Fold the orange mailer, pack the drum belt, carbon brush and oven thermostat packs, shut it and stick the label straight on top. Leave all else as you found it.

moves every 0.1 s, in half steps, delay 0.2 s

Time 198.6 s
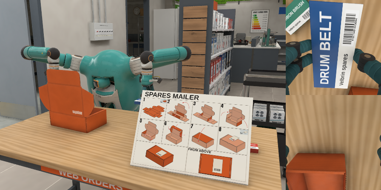C513 R367591640496600494549507587126t500425646i512574647m488574647e313534692 L503594595501600500458500409053t500534645i512465646m488465646e561534643

L397500507500502500500
L397498505500504500500
L395498505e422496439
L395498507502504502500e415490445
L395498507
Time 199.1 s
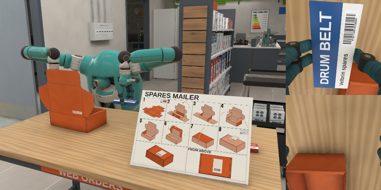C513 R367591640496600494549507587126t500425646i512574647m488574647e313533692 L474594597501600500456500410053t500534645i512465646m488465646e544534624

L397498507500504500500
L397498505
L395498505500504502500
L395498507500504502500
L395498507e397494485
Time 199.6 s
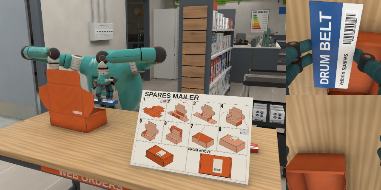C513 R367591640496600494549507587126t500425646i512574647m488574647e313533692 L445593599501600501453501412053t500534645i512465646m488465646e519533610

L401502506500502500500
L422510504
L447522500498502502500
L468542496498502502500
L483562493
